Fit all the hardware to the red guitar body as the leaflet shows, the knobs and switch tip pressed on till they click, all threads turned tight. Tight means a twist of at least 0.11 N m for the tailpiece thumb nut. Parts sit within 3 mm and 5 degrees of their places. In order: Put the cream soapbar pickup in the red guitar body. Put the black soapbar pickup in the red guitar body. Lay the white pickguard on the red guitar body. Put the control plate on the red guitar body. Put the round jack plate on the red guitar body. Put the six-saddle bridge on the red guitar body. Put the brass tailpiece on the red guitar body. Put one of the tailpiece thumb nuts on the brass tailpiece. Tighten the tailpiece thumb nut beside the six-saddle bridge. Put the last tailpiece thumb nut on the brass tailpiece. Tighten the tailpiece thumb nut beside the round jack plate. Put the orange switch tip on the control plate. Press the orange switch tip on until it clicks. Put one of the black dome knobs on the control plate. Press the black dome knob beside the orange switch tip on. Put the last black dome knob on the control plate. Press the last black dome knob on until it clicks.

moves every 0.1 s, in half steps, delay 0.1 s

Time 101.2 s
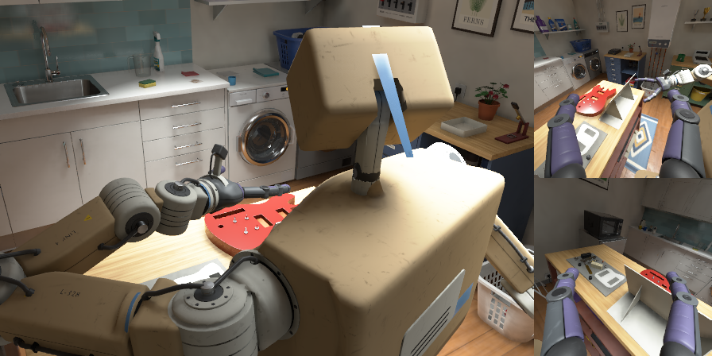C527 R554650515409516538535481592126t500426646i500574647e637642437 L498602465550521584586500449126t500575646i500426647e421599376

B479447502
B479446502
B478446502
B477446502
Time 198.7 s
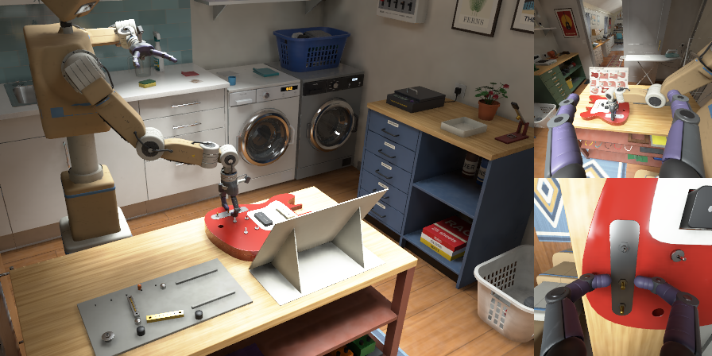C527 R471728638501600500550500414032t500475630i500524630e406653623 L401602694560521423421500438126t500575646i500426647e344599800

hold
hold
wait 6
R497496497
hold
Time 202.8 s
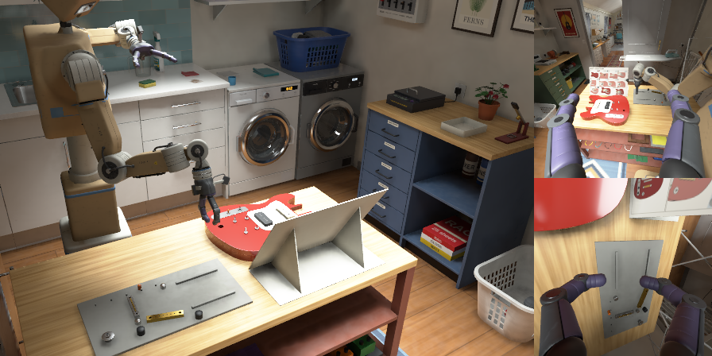C527 R461698571518593469546464419044t500469630i500530630e385660594 L401602693560521423421500438126t500575646i500426647e344599800

R423528344497556505500
R396522306494570502500
R383508304491574499500
R394496338491564497500
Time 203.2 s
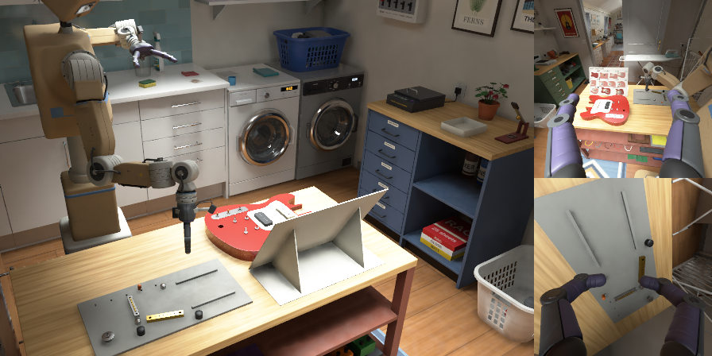C527 R444703537501593463509463407044t500470630i500530630e381658584 L401602693560521423421500438126t500575646i500426647e344599800

R427490399491542497500
R466490458
R489494493496504501500
hold
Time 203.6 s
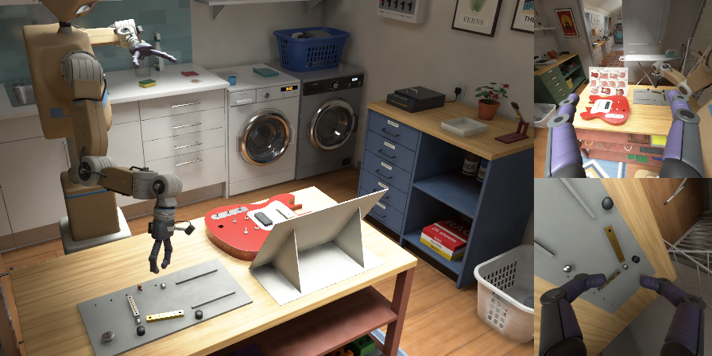C527 R431703519493592460485460410044t500469630i500530630e376655576 L401602693560521423421500438126t500575646i500426647e344599800

hold
R490488488504514499500
R482478474508532498500
R476472463511548495500
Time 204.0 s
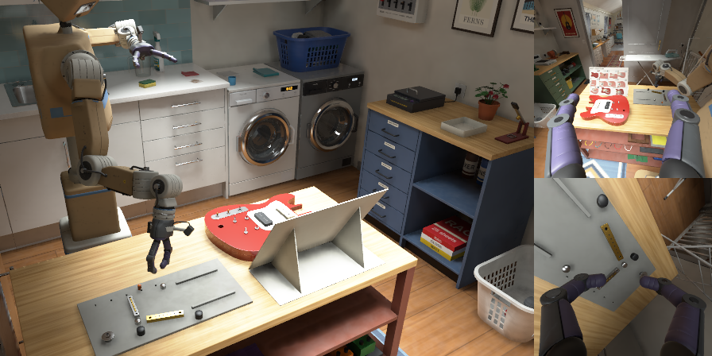C527 R429701516489592464475462411044t500469630i500530630e379653574 L401602693560521423421500438126t500575646i500426647e344599800

R469470455513558494500
R459468450516568491500
R451464444515578487500
R447462443512580486500
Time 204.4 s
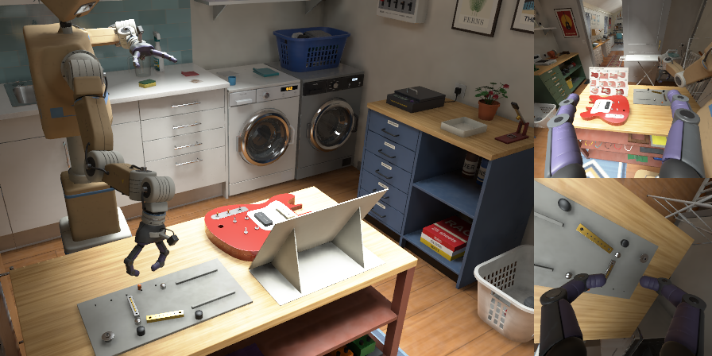C527 R422696507482596480437473427044t500469630i500530630e385647569 L402602693560521423421500438126t500575646i500426647e344599800

R444462446510582484500
R440462449507584481500
R438464454505580482500
R442468461504570484500
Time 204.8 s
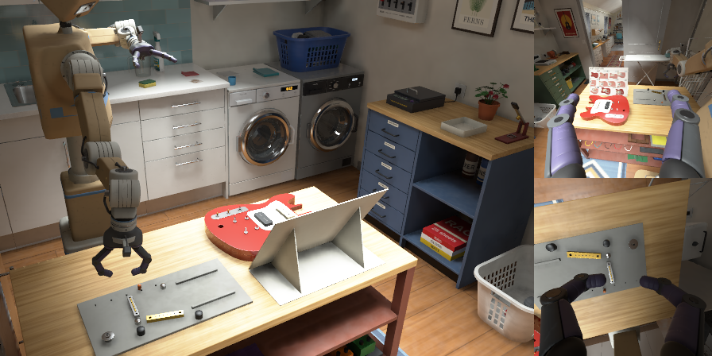C527 R411689496489599497404489476044t500469630i500530630e387636559 L401602693560521423421500438126t500575646i500426647e344599800

R448474468500562487500
R457480476497550490500
R465486481496538493500
R478492490497522497500
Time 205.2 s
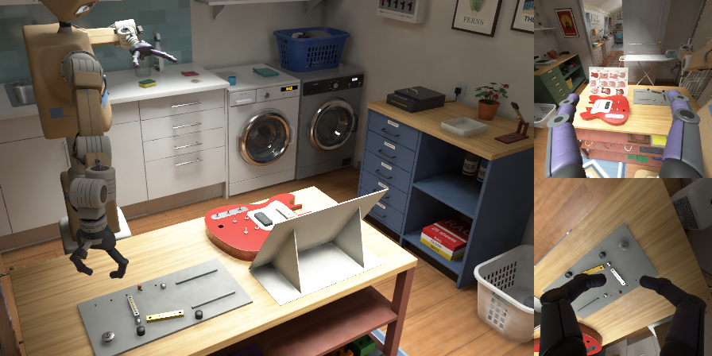C527 R401684490499600501402499518044t500469630i500530630e384630554 L401602693560521423421500438126t500575646i500426647e344599800

hold
R496498501
hold
hold
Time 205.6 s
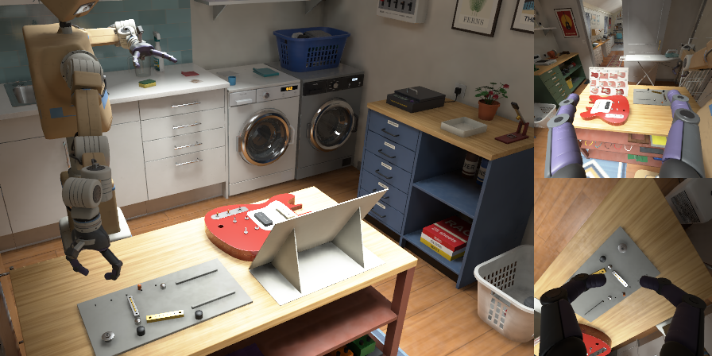C527 R400684489500600500403500524044t500469630i500530630e383629553 L401602693560521423421500438126t500575646i500426647e344599800

hold
hold
R495496504
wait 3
R498500501 L496500501
